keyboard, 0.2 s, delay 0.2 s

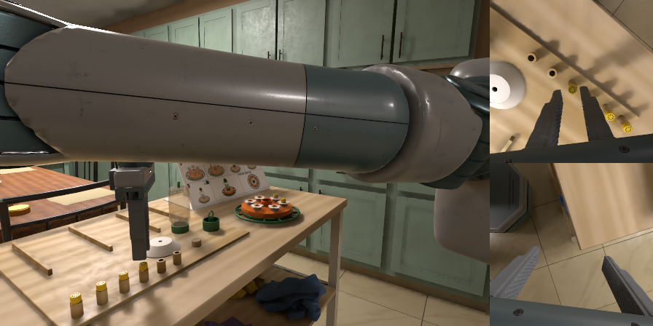R 423 146 1096, -20 97 -11, -46 0 89, 97. L -201 259 536, 0 100 0, 16 0 -99, 28. Base. Camera 1154, 0 17 99, 100 0 0

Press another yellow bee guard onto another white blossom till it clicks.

L> d1 f12 s1
